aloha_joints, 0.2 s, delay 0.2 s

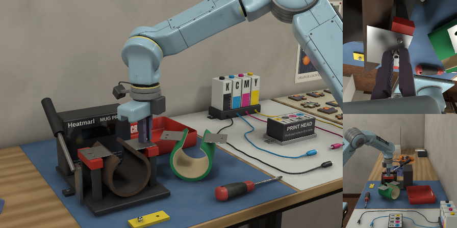R joints -8 36 46 93 -49 74 -168, 476 322 127, 0 -1 -100, 48 -88 1, 10. Torso joints 416. Camera -409 760 497, 83 -47 -31, -49 -87 0
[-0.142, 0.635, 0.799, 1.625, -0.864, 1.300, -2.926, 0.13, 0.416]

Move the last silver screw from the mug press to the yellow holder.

[-0.135, 0.634, 0.808, 1.625, -0.867, 1.301, -2.965, 0.00, 0.416]
